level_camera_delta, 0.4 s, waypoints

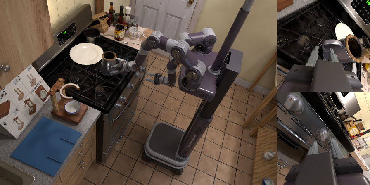R 270 1492 1464, -89 21 40, 3 -85 52, 43. L -24 1287 1292, -75 61 26, 4 -35 94, 36. Base. Camera 2355, 10 76 65, 99 -13 0

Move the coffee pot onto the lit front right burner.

R500500500 L442544512509487490500 B500500500
